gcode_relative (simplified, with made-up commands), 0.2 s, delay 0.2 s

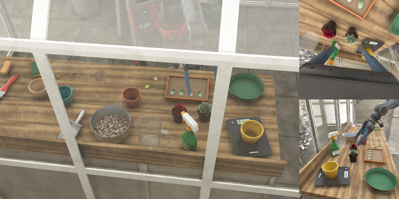R 724 -140 179, 59 -13 -80, 23 97 1, 124. Camera 1729 -769 1522, -60 22 -77, 38 92 -4

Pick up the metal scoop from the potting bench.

G91 G1 X-37.0 Y-42.1 Z4.1 A-0.4 B-0.1 C-4.5 S66.6
